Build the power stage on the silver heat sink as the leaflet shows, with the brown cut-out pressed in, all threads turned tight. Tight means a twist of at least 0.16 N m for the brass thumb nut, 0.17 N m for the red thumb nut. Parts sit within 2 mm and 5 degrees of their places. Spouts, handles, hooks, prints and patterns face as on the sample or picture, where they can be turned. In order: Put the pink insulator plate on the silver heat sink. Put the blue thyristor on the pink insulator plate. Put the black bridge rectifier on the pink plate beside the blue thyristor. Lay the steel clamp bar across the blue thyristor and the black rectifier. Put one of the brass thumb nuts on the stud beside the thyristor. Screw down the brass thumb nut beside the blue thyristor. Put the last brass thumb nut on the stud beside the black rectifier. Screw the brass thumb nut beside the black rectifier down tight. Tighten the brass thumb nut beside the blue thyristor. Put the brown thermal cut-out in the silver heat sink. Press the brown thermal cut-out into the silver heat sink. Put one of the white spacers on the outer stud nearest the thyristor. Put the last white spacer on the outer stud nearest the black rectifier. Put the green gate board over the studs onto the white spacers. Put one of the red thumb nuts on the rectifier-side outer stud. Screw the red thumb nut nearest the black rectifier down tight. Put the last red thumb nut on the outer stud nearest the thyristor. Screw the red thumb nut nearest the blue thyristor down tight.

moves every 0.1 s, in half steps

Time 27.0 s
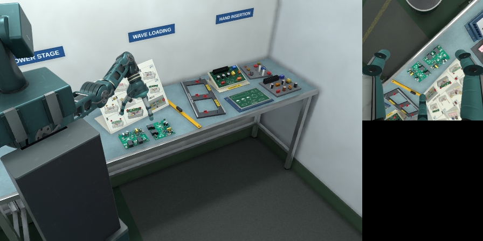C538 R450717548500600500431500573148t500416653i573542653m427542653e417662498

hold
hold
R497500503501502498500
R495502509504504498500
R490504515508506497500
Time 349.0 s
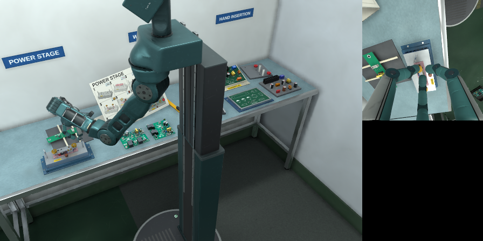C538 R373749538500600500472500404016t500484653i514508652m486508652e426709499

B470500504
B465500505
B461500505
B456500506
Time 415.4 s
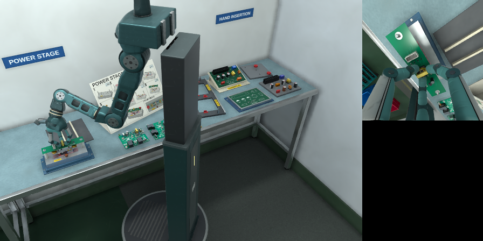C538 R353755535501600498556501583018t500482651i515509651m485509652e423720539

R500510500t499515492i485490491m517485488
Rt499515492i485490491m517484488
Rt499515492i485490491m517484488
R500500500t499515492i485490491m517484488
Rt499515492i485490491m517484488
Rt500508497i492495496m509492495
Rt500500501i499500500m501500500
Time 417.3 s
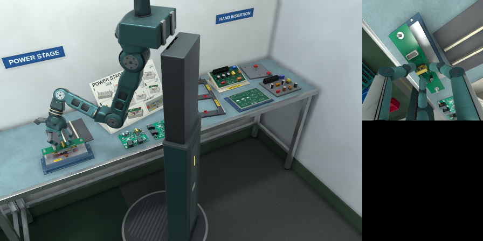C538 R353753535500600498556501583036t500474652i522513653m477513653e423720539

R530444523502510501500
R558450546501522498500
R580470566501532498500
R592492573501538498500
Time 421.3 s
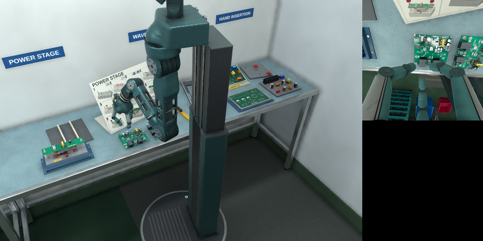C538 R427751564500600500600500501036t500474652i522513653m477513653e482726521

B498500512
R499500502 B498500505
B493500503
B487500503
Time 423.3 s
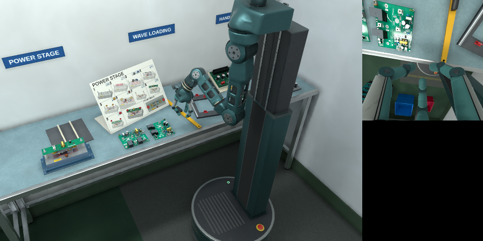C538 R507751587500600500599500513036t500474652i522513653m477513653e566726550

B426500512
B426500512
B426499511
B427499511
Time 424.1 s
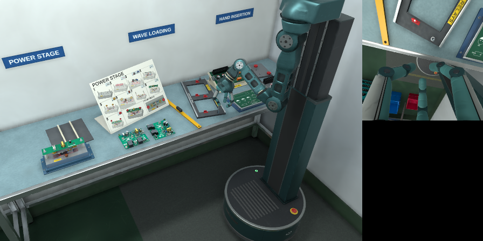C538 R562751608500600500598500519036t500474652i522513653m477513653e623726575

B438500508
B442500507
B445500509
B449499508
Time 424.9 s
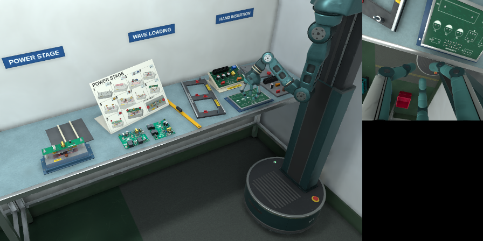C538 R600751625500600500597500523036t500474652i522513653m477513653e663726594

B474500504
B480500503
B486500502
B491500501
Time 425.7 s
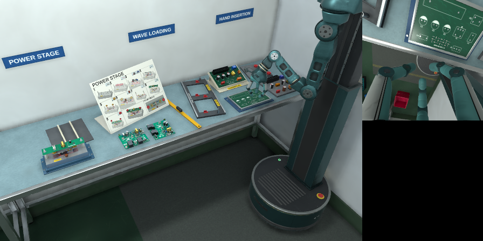C538 R609751630500600500597500523036t500474652i522513653m477513653e671726599

B505500465
R500500503 B506500456
B507499448
B508499440
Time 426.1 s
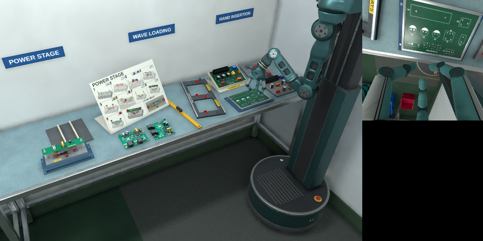C538 R610751640500600500600500510036t500474652i522513653m477513653e668726601

B509499435
B510499430
B511499425
B511499421
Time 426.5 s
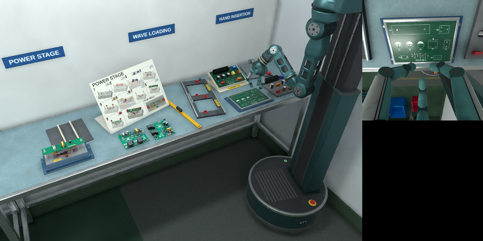C538 R614751652500600500600500492036t500474652i522513653m477513653e663726603

B511499420
B511499419
B511499420
B511499421
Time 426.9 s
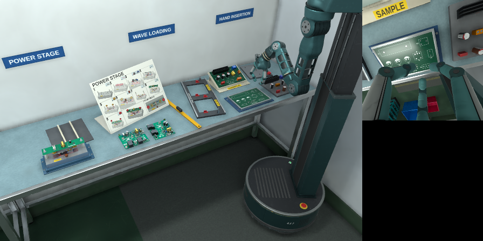C538 R623751669500600500594500465036t500474652i522513653m477513653e658726608

B511499424
B510499427
B509499432
B509499439
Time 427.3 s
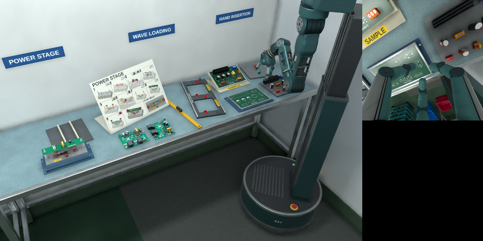C538 R634751680500600500584500445036t500474652i522513653m477513653e654726613

B508499446
B506499454
B505499462
B504499471
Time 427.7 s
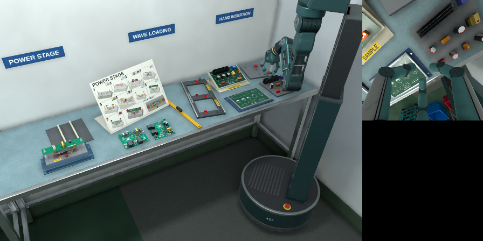C538 R642751686500600500575500434036t500474652i522513653m477513653e653726617

B503500481
R498500499 B501500491
hold
hold
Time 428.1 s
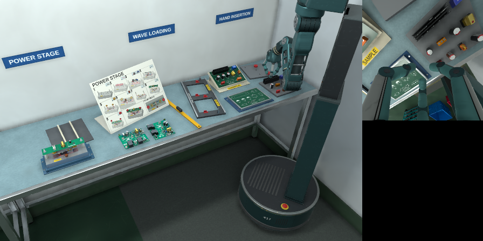C538 R644751687500600500573500431036t500474652i522513653m477513653e652726618

R503502508500502500500
R504506520
R510514537500506500500
R514518554500508500500
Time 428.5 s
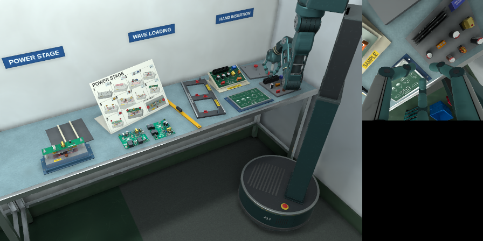C538 R645752691500600500571500430036t500474652i522513653m477513653e653726621

R520524575500510500500
R524530589501510498500
R526534596501510498500
R525534600502510501500
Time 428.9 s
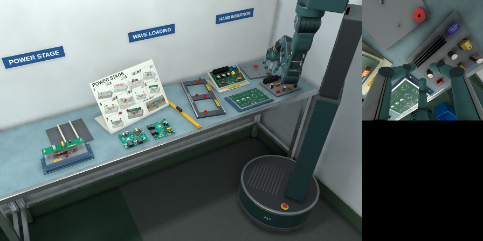C538 R650759709500600499566499425036t500474652i522513653m477513653e654724635

R526532599502510501500
R526530596503508500500
R522526582503506500500
R516522564501504498500
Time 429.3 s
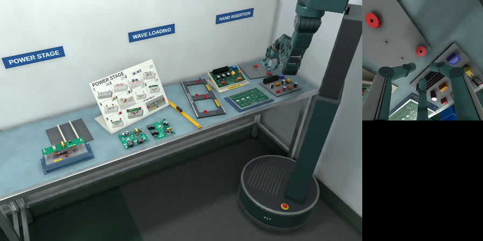C538 R655765729499600499561500421036t500474652i522513653m477513653e657719651

R512514542501504498500
R508508525
R504504511
R500500503
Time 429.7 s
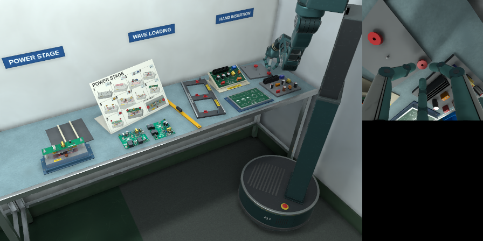C538 R657767736500600499559500420036t500474652i522513653m477513653e658716657

hold
hold
hold
R498504499
R500510500
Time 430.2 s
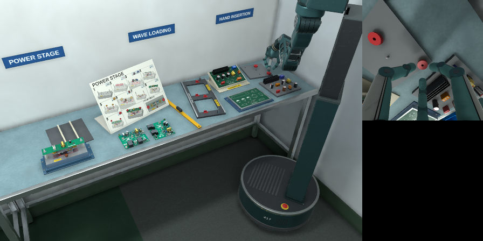C538 R657768736500600500560500420036t500474652i522513653m477513653e658716657

R500520500
R499526502
R497530500
R500528500503500500500
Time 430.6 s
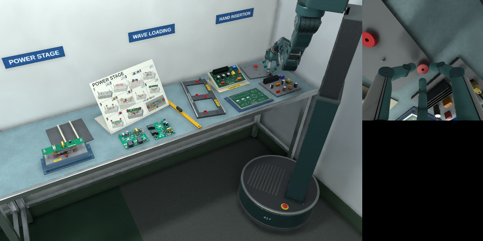C538 R656774736500600500560500420036t500474652i522513653m477513653e658716657

R500522500
R500514500
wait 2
R500500500
hold
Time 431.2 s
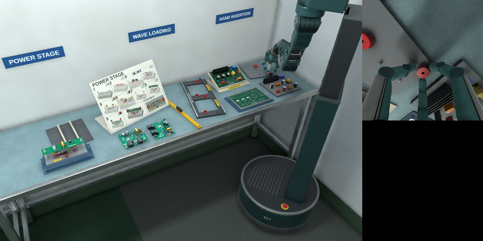C538 R656776736500600501559501420036t500474652i522513653m477513653e658716656

Rt500503500i497498500m503498500
Rt500505500i495497500m505497500
Rt500505500m505497500
Rt500505500i495497500m505497500
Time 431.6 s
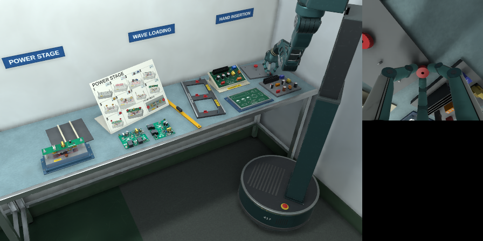C538 R656776736500600501559501420026t500479652i518511653m481511653e658716656

Rt500505500i496497500m505497500
Rt500502499i496498498m504498498
Rt500505497i492495495m508495495
Rt500508496i488493493m512493493
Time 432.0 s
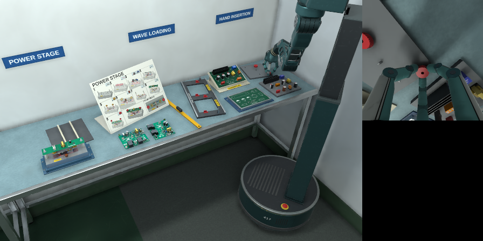C538 R656776736500600501559501420023t500480652i517510652m483510652e658716656

R500498500i489494494
R498490499i490494495
R494480498500498500500m510494495
R475468495500494500500
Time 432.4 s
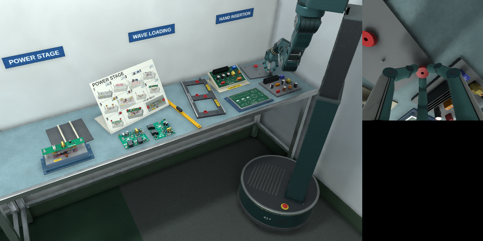C538 R655773736500600501560501420022t500481652i516509652m483510652e658717656

R453460494500488500500
R424456490500480500500
R404456486500476500500
R394456486498474499500
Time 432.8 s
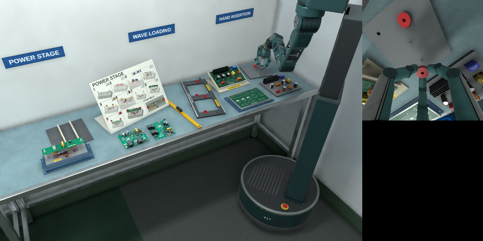C538 R641765734500600501570501428022t500481652i516509652m483510652e653717655

R390456485497472500500
R388454486499472502500
R388454486500472503500
R392456485499474502500
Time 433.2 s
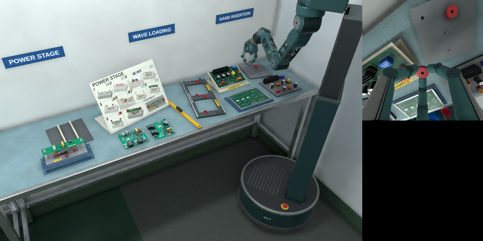C538 R614754730500600501585500447022t500481652i516509652m483510652e644715658

R395458484500474500500
R407464486500478500500
R424470490499482502500
R450478494499488502500
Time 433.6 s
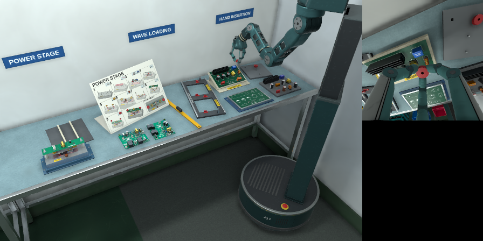C538 R596747728500600500592500460022t500481652i516509652m483510652e635711662

R470486495500492500500
R486494498
hold
R502500501500500503500
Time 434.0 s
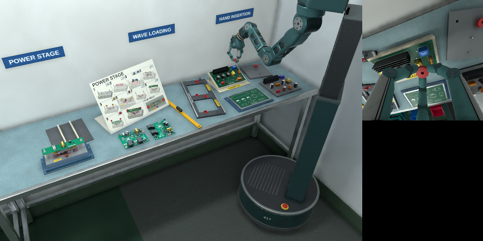C538 R593746727500600500593500462022t500481652i516509652m483510652e633710663

hold
hold
hold
hold
B500500502
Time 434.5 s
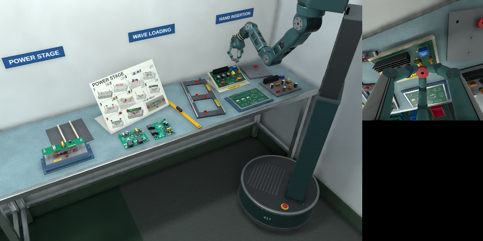C538 R593746727499600501593501463022t500481652i516509652m483510652e634710663

B499500508
Rt500508496i491493495m509493495 B498500518
Ri491493495m509493495 B497500529
R498500496i491493495m509493495 B497500538
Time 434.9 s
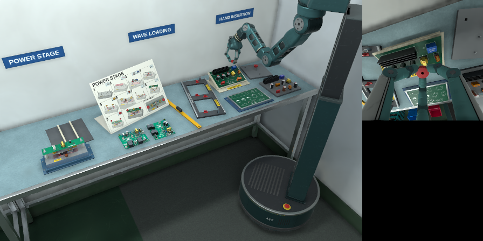C538 R587746722499600500595501468022t500481652i516510652m483510652e632710661

Ri491493495m509493495 B496500546
Ri491493495m509493495 B495500553
Ri491493495m509493495 B494500560
R500498500i491493495m509493495 B493500566
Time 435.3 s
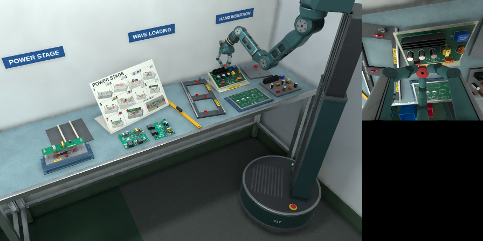C538 R571746705499600500599501484022t500481652i517510652m483510652e626710653

R498498499i491493495m509493495 B492500572
Ri491493495m509493495 B492499576
Ri491493495m509493495 B492499580
Ri491493495m509493495 B492499581
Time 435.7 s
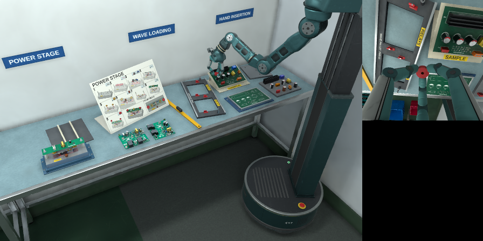C538 R554746678499600500600501508022t500481652i517510652m483510652e620710641

Ri491493495m509493495 B492499582
Ri491493495m509493495 B492499581
Ri491493495m509493495 B492499580
Ri491493495m509493495 B492499577
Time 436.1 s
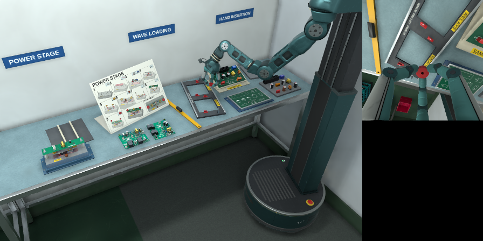C538 R545746651499600500596501529022t500481652i517510652m483510652e617710627

Ri491493495m509493495 B493499574
Ri491493495m509493495 B493499569
Ri491493495m509493495 B494499563
Ri491493495m509493495 B494499557
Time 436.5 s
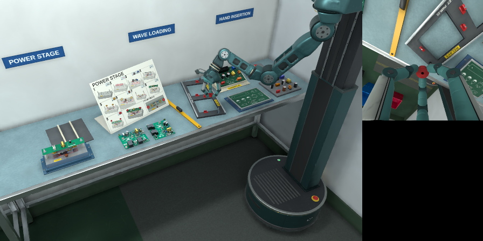C538 R542746620499600500587501550022t500481652i517510652m483510652e617710614

R502500501i491493495m509493495 B495499549
Ri491493495m509493495 B496500541
R500500503i491493495m509493495 B497500532
Ri491493495m509493495 B498500523
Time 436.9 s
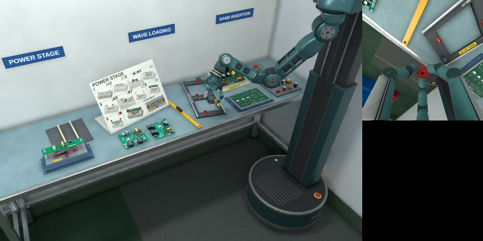C538 R543746604499600500580501560022t500481652i517510652m483510652e619710606

Ri491493495m509493495 B499500514
R499500502i491493495m509493495
Ri491493495m509493495 B503500500
Ri491493495m509493495 B508500498
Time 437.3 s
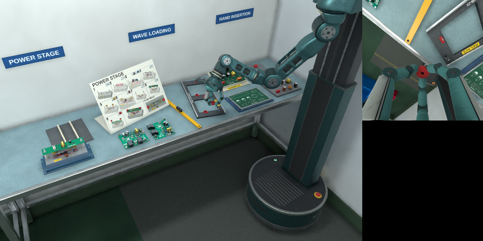C538 R543746602499600500579501561022t500481652i517510652m483510652e619710605

Ri491493495m509492495 B514500498
Ri491493495m509492495 B519500499
R497502497501500498500i491493495m509492495 B524500499
Ri491493495m509492495 B529500498
